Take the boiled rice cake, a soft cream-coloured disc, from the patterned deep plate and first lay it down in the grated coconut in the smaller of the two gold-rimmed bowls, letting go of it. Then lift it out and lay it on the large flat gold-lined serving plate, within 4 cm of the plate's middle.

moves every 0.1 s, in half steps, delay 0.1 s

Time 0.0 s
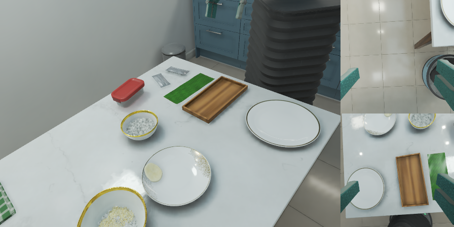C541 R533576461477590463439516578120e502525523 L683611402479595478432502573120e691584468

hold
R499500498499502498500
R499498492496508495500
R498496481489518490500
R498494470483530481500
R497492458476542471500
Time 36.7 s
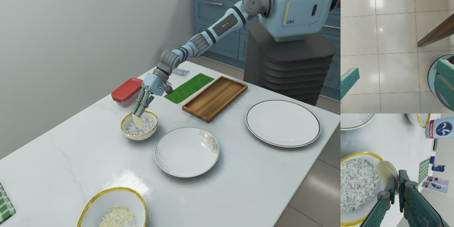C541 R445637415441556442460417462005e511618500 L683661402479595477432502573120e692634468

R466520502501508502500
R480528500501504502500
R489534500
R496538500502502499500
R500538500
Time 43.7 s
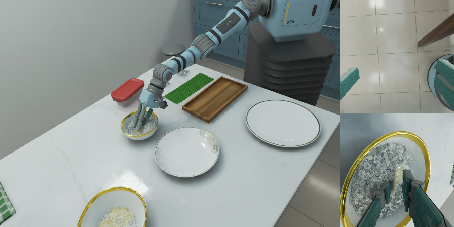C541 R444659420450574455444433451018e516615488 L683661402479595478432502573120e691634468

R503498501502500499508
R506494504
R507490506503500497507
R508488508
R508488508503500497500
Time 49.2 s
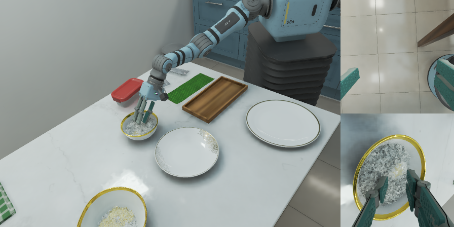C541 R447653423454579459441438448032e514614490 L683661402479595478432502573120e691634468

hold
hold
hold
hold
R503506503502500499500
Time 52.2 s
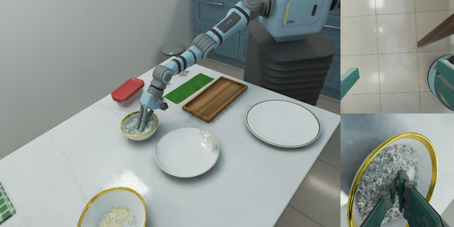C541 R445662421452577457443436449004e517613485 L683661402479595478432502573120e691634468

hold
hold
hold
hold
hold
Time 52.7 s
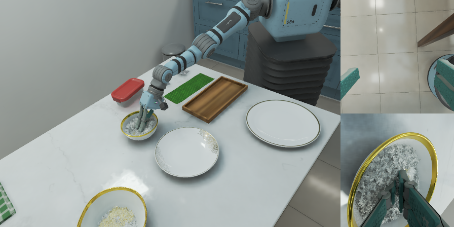C541 R445662421452577457443436449003e517613485 L683661402479595478432502573120e691634468

hold
hold
hold
hold
hold
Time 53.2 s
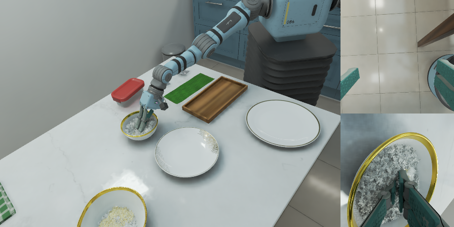C541 R445662421452577457443436449003e517613485 L683661402479595478432502573120e691634468

hold
hold
hold
hold
hold
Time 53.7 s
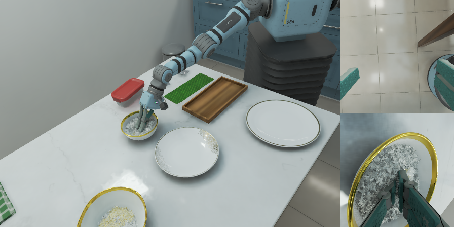C541 R445662421452577457443436449003e517613485 L683661402479595478432502573120e691634468

hold
hold
hold
hold
hold
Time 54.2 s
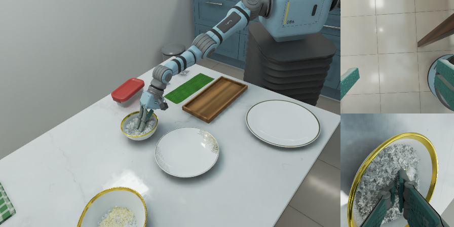C541 R445662421452577457443436449003e517613485 L683661402479595478432502573120e691634468

hold
hold
hold
hold
hold
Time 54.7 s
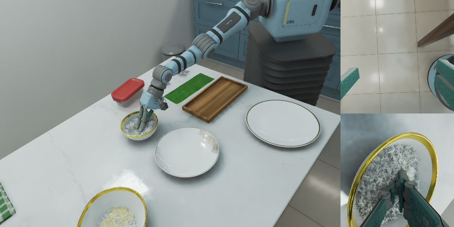C541 R445662421452577457443436449003e517613485 L683661402479595478432502573120e691634468

hold
hold
hold
hold
hold
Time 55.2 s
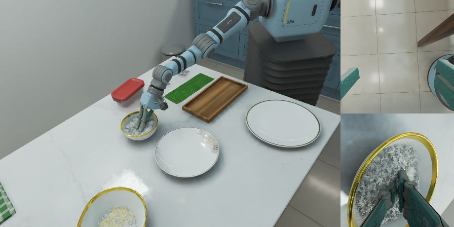C541 R445662421452577457443436449003e517613485 L683661402479595478432502573120e691634468

hold
hold
hold
hold
hold
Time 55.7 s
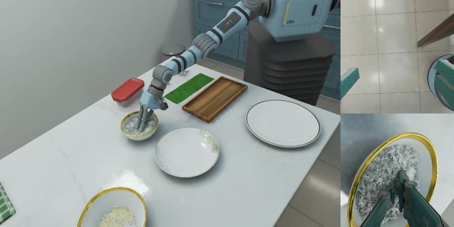C541 R445662421452577457443436449003e517613485 L683661402479595478432502573120e691634468

hold
hold
hold
hold
hold
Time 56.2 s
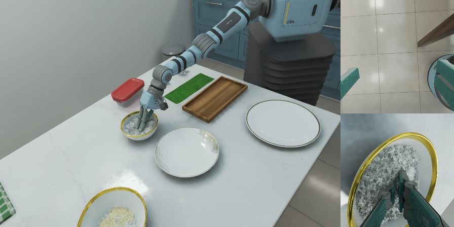C541 R445662421452577457443436449003e517613485 L683661402479595478432502573120e691634468

hold
hold
hold
hold
hold
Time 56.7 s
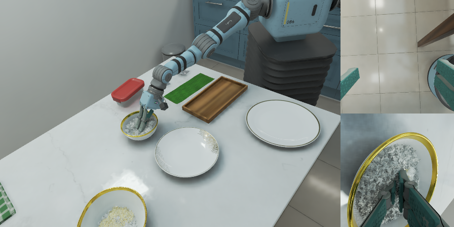C541 R445662421452577457443436449003e517613485 L683661402479595478432502573120e691634468

hold
hold
R500496500
R498490501
R498486501498500501500
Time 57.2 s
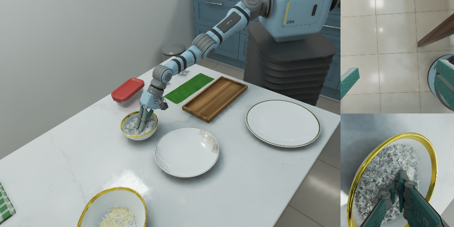C541 R445661421452577458443436449004e517613485 L683661402479595478432502573120e691634468

R499484498
R498484496499500503500
R497484497499500503500
R497484497497500503500
R497482497497500503500
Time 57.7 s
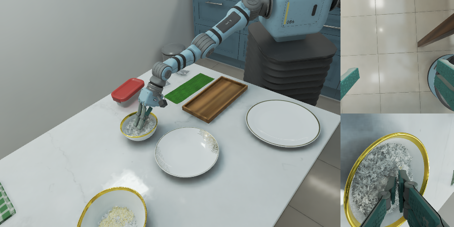C541 R444657420451575457444434450004e516613486 L683661402479595478432502573120e691634468

R497484497497500503500
R497488497497500503500
R497492499
R497496499498500501500
hold
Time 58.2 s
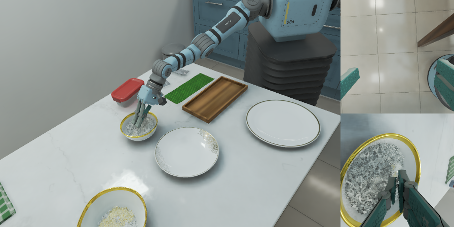C541 R443654419449573455445432451004e516613487 L683661402479595478432502573120e691634468

hold
hold
hold
hold
hold
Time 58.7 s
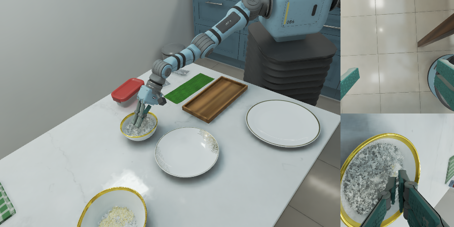C541 R443654419449573455445432452004e515613487 L683661402479595478432502573120e691634468

hold
hold
hold
hold
hold
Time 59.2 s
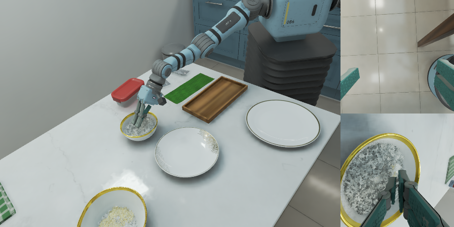C541 R443654419449573455445432452004e516613487 L683661402479595478432502573120e691634468

hold
hold
hold
hold
hold
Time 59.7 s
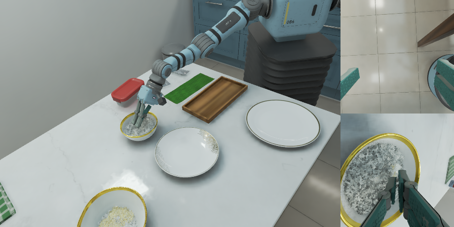C541 R443654419449573455445432452004e515613487 L683661402479595478432502573120e691634468

hold
hold
hold
hold
hold
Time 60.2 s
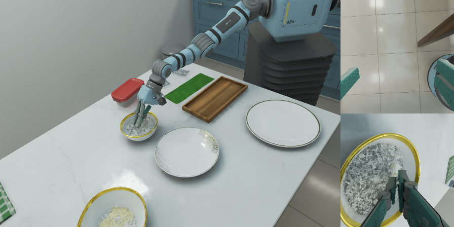C541 R443654419449573455445432452004e515613487 L683661402479595478432502573120e691634468

hold
hold
hold
hold
hold
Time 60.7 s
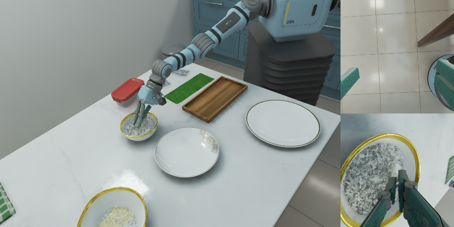C541 R443654419449573455445432452004e515613487 L683661402479595478432502573120e691634468

hold
hold
hold
hold
hold
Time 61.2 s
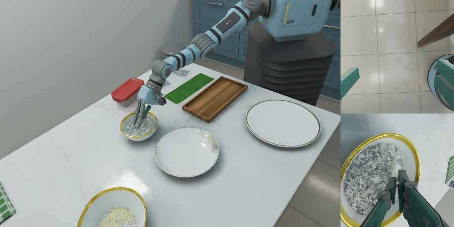C541 R443654419449573455445432452004e515613487 L683661402479595478432502573120e691634468

hold
hold
hold
hold
hold
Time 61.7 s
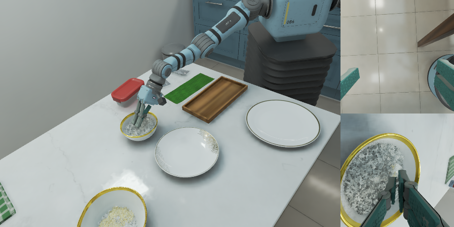C541 R443654419449573455445432452004e515613487 L683661402479595478432502573120e691634468

hold
hold
hold
hold
hold
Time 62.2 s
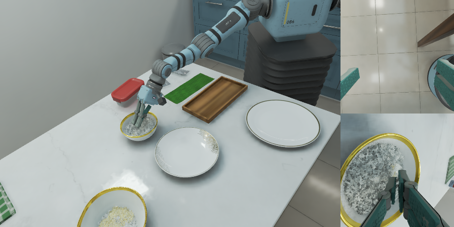C541 R443654419449573455445432452004e515613487 L683661402479595478432502573120e691634468

hold
hold
hold
hold
hold
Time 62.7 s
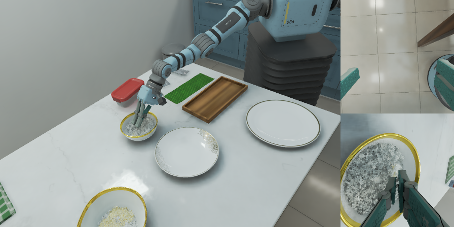C541 R443654419449573455445432452004e515613487 L683661402479595478432502573120e691634468

hold
hold
hold
hold
hold
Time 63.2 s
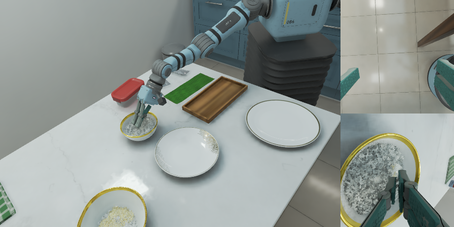C541 R443654419449573455445432452004e515613487 L683661402479595478432502573120e691634468

hold
hold
hold
hold
hold
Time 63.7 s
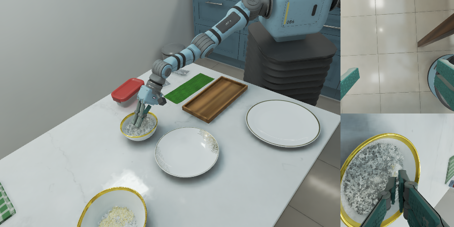C541 R443654419449573455445432452004e515613487 L683661402479595478432502573120e691634468

hold
hold
hold
hold
hold
